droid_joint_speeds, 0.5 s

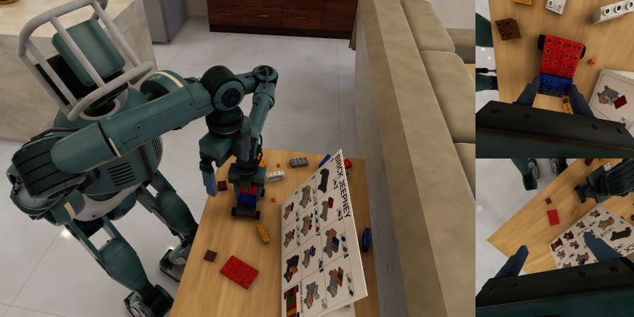R joints 137 6 -105 71 -43 97 -118, 416 15 402, 0 0 -100, 0 100 0, 110. L joints 83 59 -95 131 80 -84 4, 335 209 69, 0 0 -100, 93 37 0, 57. Torso joints 279. Base. Camera 723 -373 929, -42 58 -70, 83 56 -3

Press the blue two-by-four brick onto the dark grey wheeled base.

[-0.01, -0.01, 0.00, -0.02, 0.00, 0.01, -0.01, 0.00, -0.09, 0.01, -0.05, -0.02, -0.11, 0.07, -0.02, 0.58, -0.001, 0.000, 0.000, 0.000]
